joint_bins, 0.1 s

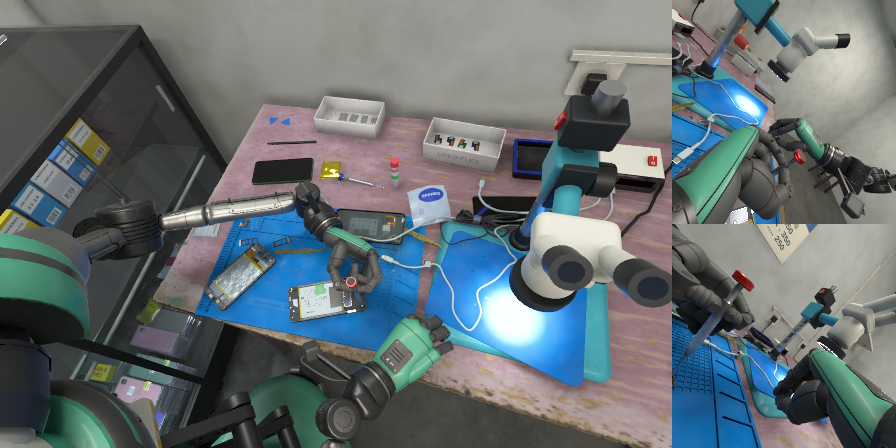R joints 24 21 -61 106 -42 -53 67, 495 46 50, 61 10 -79, 76 24 61, 0, tips 13 40 123, 21 48 125, 4 50 125, -12 51 122, -28 53 109. L joints 19 46 -28 84 135 -69 -15, 411 145 93, -52 -84 -15, -85 52 2, 0, tips 17 -38 106, 19 -54 107, 7 -45 63, -10 -43 56, -22 -41 51. Torso joints 246. Camera 362 -77 694, 13 52 -84, 88 -45 -15

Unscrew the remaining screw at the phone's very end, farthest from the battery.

128 128 128 128 128 128 128 1 128 128 128 128 128 128 128 128 128 128 128 128 128 128 128 140 123 122 116 124 112 128 0 128 128 128 128 128 128 128 128 128 128 128 128 128 128 128 128
